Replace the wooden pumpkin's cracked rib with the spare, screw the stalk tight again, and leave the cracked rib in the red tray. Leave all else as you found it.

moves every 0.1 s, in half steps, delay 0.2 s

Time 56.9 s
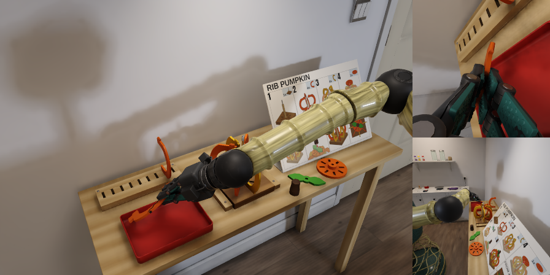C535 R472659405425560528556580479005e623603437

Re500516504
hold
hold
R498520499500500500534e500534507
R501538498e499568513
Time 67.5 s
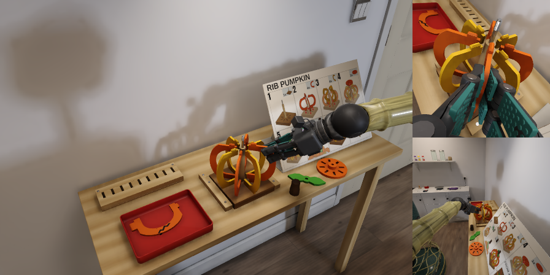C535 R545647434422558522526500597005e710604434

hold
R498502499
hold
R498502499500500500522
hold
hold
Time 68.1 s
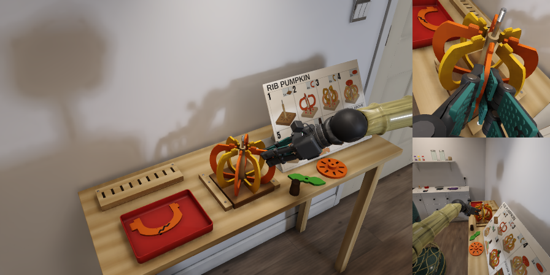C535 R545649434421558521526499597006e710605434

hold
hold
hold
R525482493500500500515
R553464489500502500500
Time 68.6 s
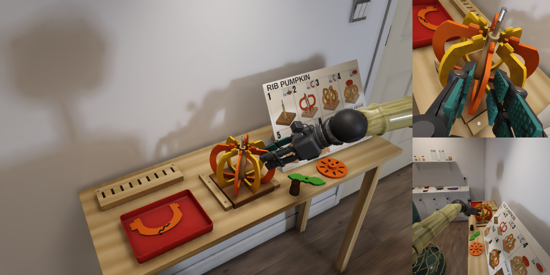C535 R545650434421558521526500597028e710605434

R584464495499504497500
R598478510498506496500
R603496525498508496500
R605512535497510494500
R603522541497510494500
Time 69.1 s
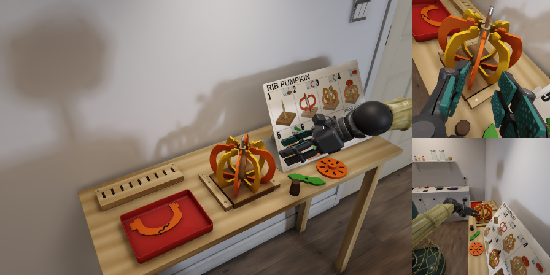C535 R564643434423559524530500595043e731609423

R601526544497510494500
R600534546497510494500
R595538548499510495500
R588546548499510495500
R579552548497508494500
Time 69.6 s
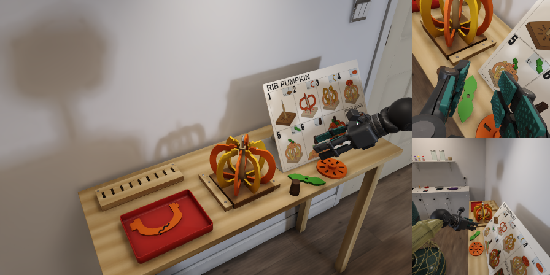C535 R592650446428563529538501592043e754625408

R553550537499508495500
R523542525500506496500
R504524509
R499506502
hold
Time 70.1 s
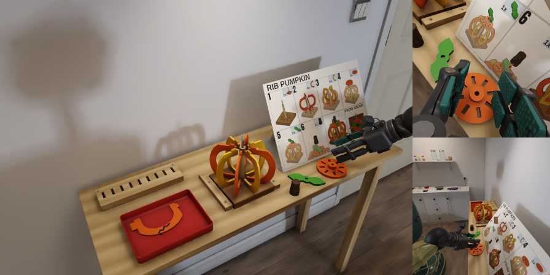C535 R606662456433566533544500590043e760632402

R500500500
hold
hold
R489522503
R480544507498500499500
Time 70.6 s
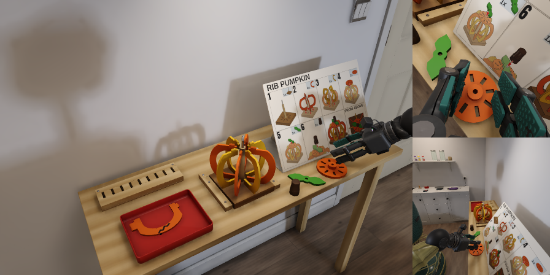C535 R607663456433566533544500590043e760632402

R479546509
R484532507
R492518502
hold
hold
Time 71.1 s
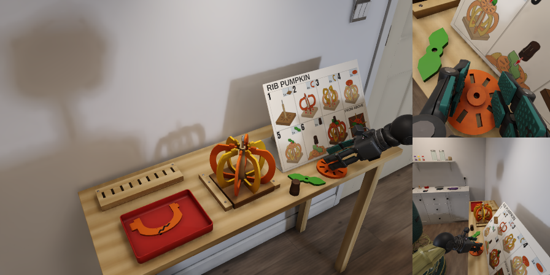C535 R603672458433567533544501590043e757630406

hold
hold
R500500500500502500460
R500500500500502500460
R498500499500500500460
hold
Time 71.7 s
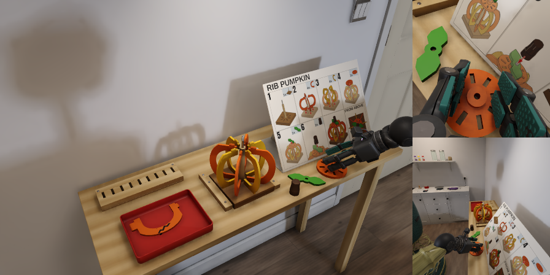C535 R603672458434567533545500589033e757630406

hold
hold
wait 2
R498470496
R492440493500502500500
R473424480501504498500
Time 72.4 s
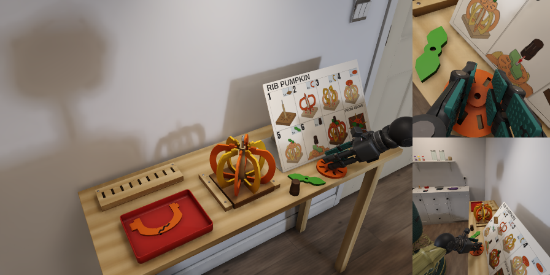C535 R602670458433567533545501589025e757630406

R453424466501506498500e462466534
R439428458500506500500e451458541
R432436454500506500500e443442543
R427440451500506500500e433434545
R424442452500508500500e428434544
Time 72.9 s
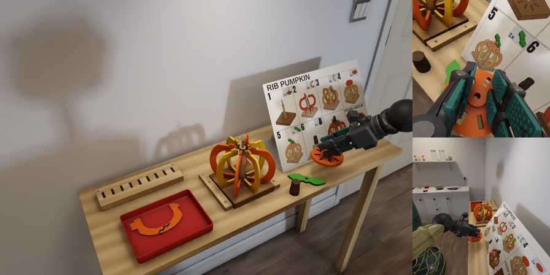C535 R590651449435567536549500587025e746619414

R424444452502508501500
R421446452502506501500
R418448453500506500500
R417450455500506500500
R417452459500506500500
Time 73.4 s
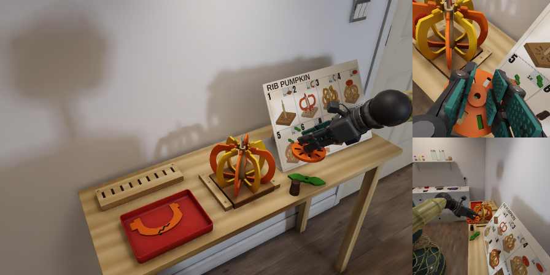C535 R568636436438567541555500583025e724599425

R415452463500506500500e399436520
R413454471500506500500
R416458482502506501500
R434466494502506501500
R456478505
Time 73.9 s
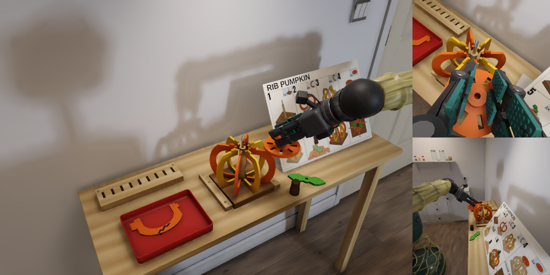C535 R545623427441567544560500580025e697581430

R478490506
R495496501
hold
hold
hold
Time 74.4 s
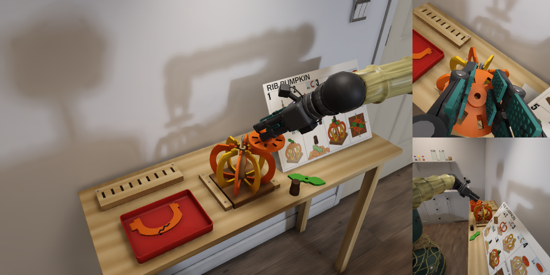C535 R539620428441567545561500579025e690578430

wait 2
R471500523
R441502547500502500500
R427504555498502499500
R435504548e442508513
R462506529
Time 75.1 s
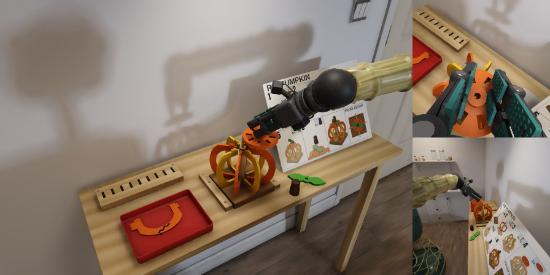C535 R531621435442568545562500579025e681578432

R485514510
R498516499
R501518498
R500514500
hold
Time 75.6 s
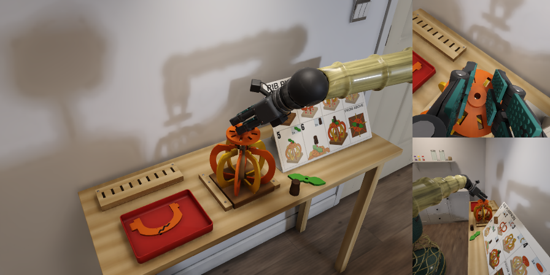C535 R524624440442567546562500579025e677580434

hold
hold
R500522500
R500544500
R500544500
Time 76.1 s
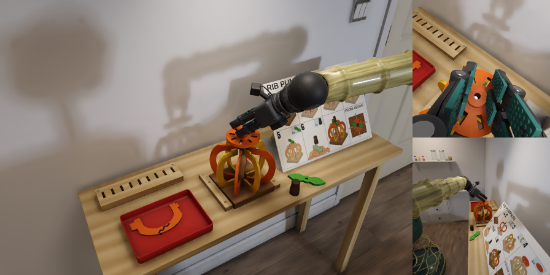C535 R524625440442567546562500579025e677581434

R500528500
R500514500
hold
hold
R498502499500500500521
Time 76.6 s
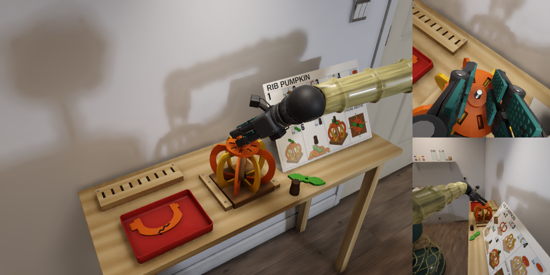C535 R524634440441567545562501579025e676583435

hold
hold
hold
hold
hold
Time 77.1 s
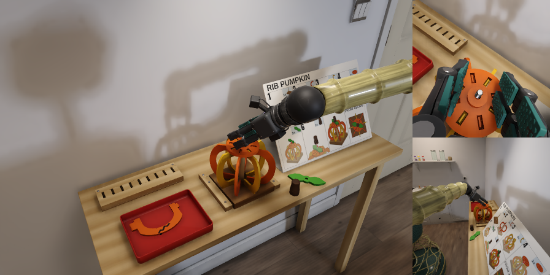C535 R524634440441567545562501579046e676584435

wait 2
R505470496500500500496
R517446491
R549454491500494500500
R579482495500488500500
R596516502500486500500e610544494
R597538503500486500500e612560493
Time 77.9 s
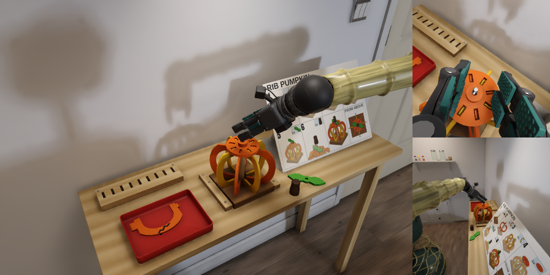C535 R531626438440567544559500580042e688583433

R593552503498486499500e610566489
R592558504498486499500
R589562505500486500500
R587566506500486500500
R584568507500486500500
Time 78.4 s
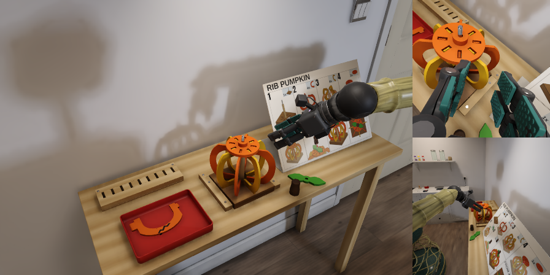C535 R557637439435567536549500587042e718600429

R579570506500484500500
R572576507498486499500
R559576506498488499500
R535564507500490500500
R513546505501492498500
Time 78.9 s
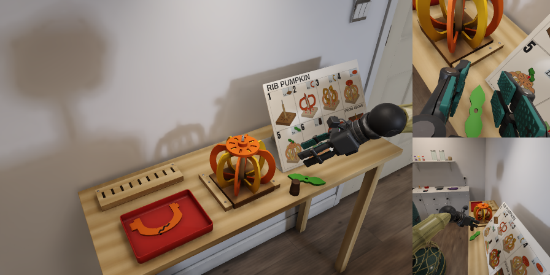C535 R579657441431567527537501593042e741618419

R502524504
hold
hold
hold
R486522504
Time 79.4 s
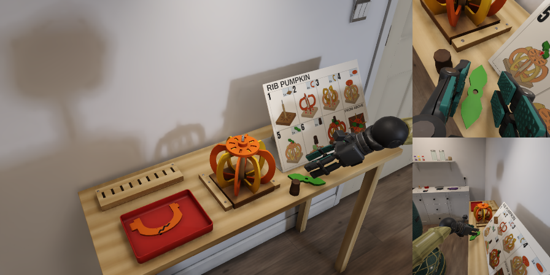C535 R582665443430567524532500595042e743621418

R478542506
R478546506
R484534504
R492518502
R497506501
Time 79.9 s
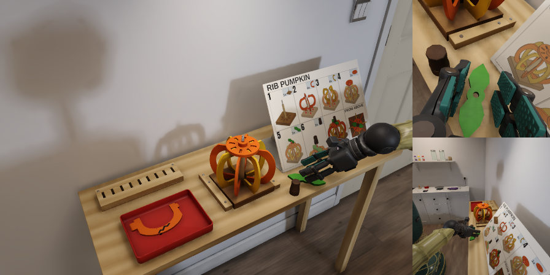C535 R578673444430567524532500595042e738620421

hold
hold
R498498499500500500460
R498498499500500500460
R498500499500500500460
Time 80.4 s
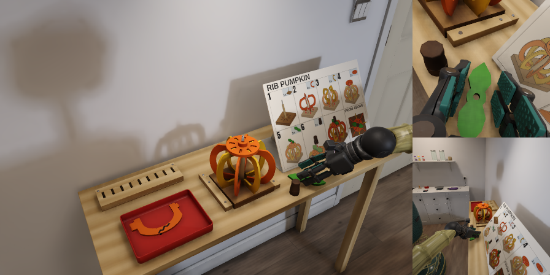C535 R578675444430567524532500595041e737620422

hold
hold
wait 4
R500474500
R497444498500496500500e505492496
R484420496500488500500
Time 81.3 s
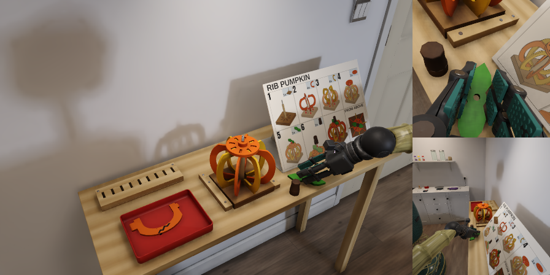C535 R578673444430567524532500595026e738620422

R471412497500484500500
R458410497500480500500
R452412495500480500500
R446414494500480500500
R441418494499480502500
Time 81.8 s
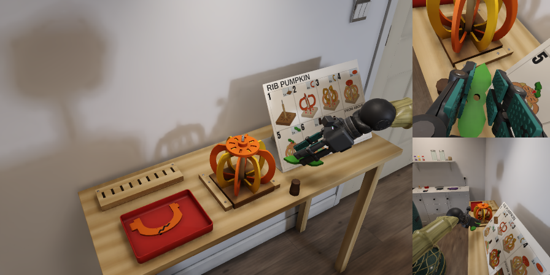C535 R570650443427567513518500598026e732611424

R437422494499480502500
R433428492500482500500e437468526
R431434492502482501500
R432442493502482501500
R446456494499486502500
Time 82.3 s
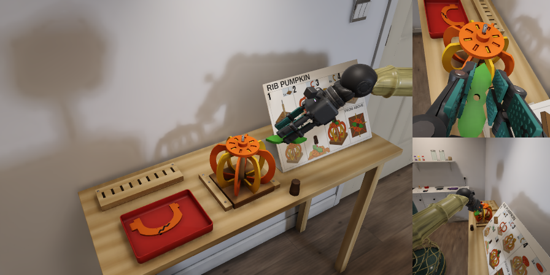C535 R552629442426567500500500600026e715601431

R461474496499492502500
R480490498
hold
hold
hold
